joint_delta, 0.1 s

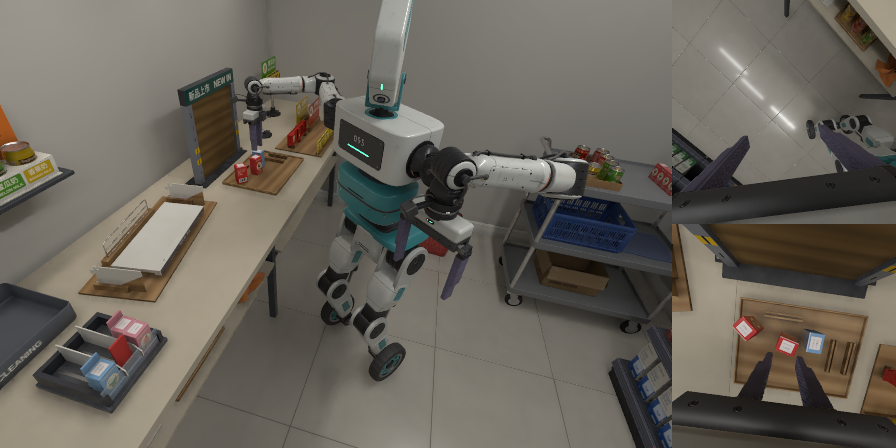R joints 86 121 -85 107 -87 91 -142, 191 -610 151, 1 0 -100, -80 -60 -1, 42. L joints 11 112 7 110 117 -99 21, 327 439 309, 0 0 -100, 0 -100 0, 128. Torso joints 367. Base. Camera 845 743 851, -52 -61 -60, -79 61 7

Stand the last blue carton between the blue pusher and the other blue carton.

R498494501498499502504500 L497499500498499502499500 B487500483
